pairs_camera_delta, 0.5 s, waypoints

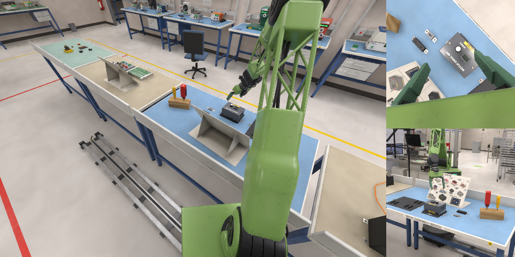R 311 -236 1086, -17 30 94, 93 -27 25, 104. Base. Camera 852, 0 -68 -74

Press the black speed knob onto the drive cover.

done
